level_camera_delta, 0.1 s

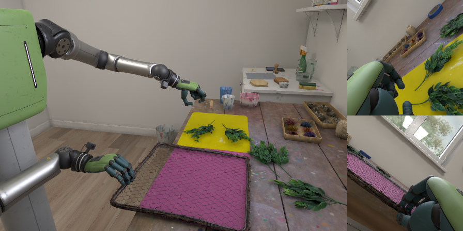R -156 474 634, 69 70 -18, 68 -71 -16, 8, tips 16 38 124, 21 60 125, 4 62 124, -12 59 121, -28 60 109. L 97 367 1038, 33 94 11, -94 31 11, 13, tips 17 -27 106, 17 -67 107, 6 -43 74, -10 -40 66, -21 -39 60. Camera 1293, -1 37 93, 100 2 0

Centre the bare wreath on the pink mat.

R525500505500501500492t502522491i500490497m500496499r500498499l500501501 L500500500t500500500i500500500m500500500r500499500l499500500
